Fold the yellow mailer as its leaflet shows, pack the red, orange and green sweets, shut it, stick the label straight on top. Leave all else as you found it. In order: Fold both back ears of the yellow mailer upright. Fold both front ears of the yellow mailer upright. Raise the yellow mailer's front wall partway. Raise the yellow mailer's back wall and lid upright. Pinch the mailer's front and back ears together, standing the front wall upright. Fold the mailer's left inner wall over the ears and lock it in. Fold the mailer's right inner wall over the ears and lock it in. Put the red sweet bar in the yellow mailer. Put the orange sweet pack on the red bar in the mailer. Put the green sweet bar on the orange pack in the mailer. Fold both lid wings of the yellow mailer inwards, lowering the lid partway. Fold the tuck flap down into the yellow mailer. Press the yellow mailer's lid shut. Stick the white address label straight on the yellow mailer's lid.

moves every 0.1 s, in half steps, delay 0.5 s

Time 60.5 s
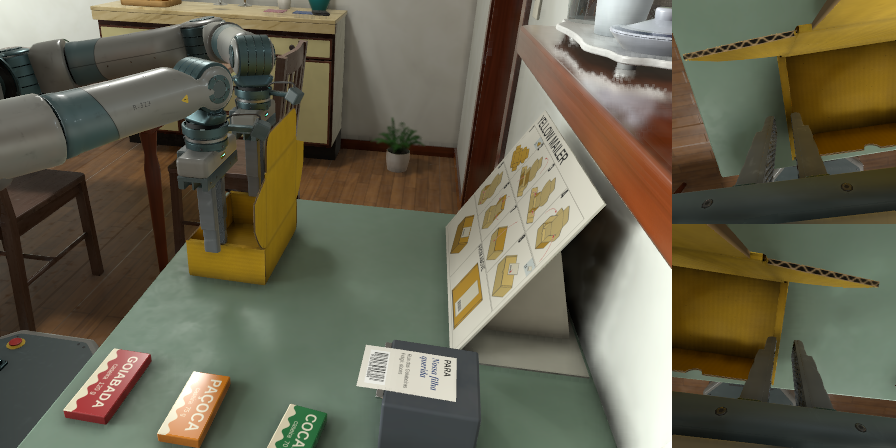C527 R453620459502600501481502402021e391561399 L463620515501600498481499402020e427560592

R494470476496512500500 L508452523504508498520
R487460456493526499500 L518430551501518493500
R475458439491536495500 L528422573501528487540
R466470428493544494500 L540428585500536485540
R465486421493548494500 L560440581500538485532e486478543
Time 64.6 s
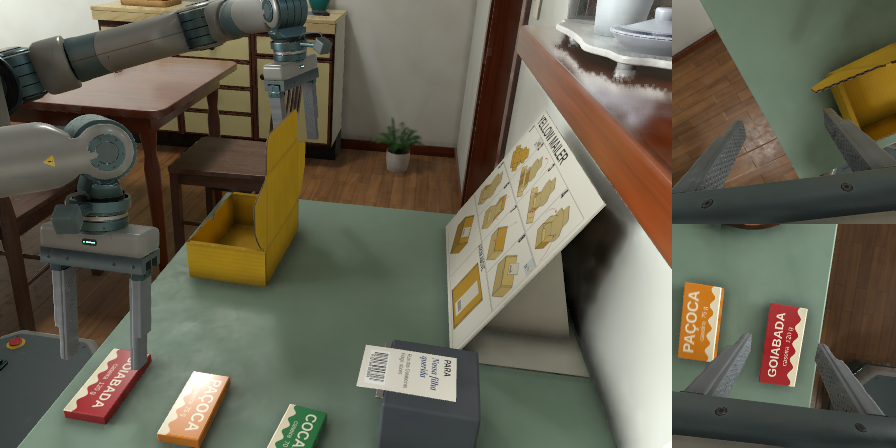C527 R429626392496598478402500518082e357560366 L483601533511599498452503412100e423552599

hold
hold
R498498501500500500460
R498498501500500500460
R499496503500500500460
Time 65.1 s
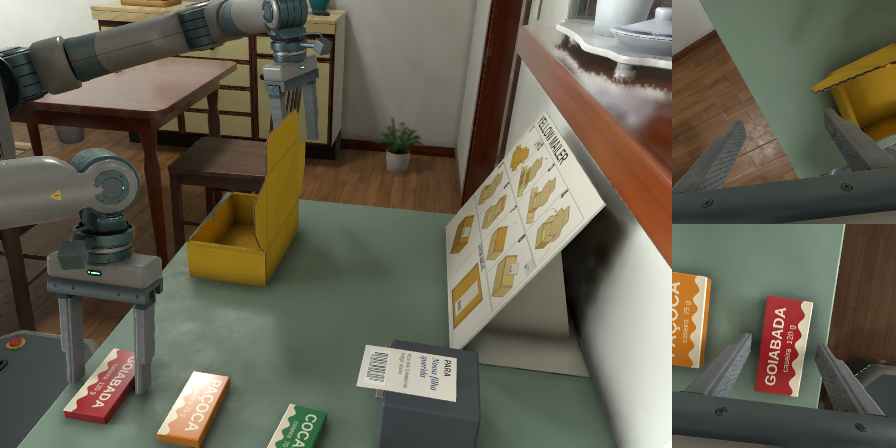C527 R429636393497598480402500518082e357565365 L483602532511599498452503412100e423552599

R499496503500500500460
R499492503500500500490
R498464501500500500490
R498434501500500500490e503470507
R498408501e501460508
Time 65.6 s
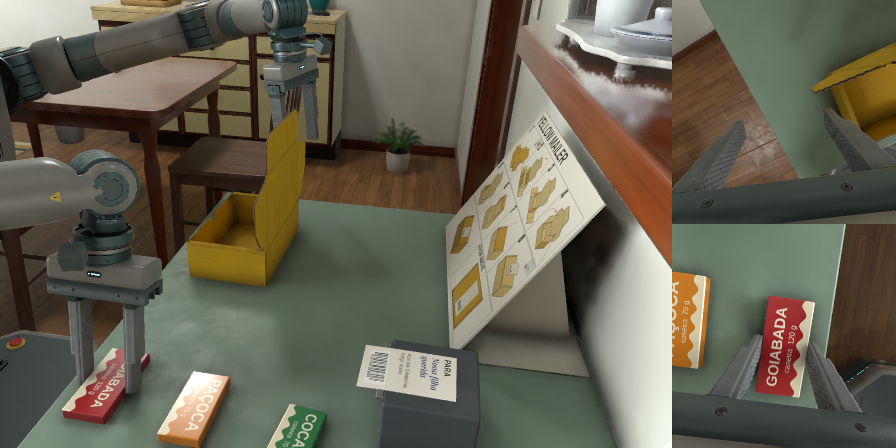C527 R429636393497598480402500518055e357565365 L483602532511599498452503412100e423552599

R499398503e503452512
R499394503
R499400503
R499428503
R497460503
R498484501
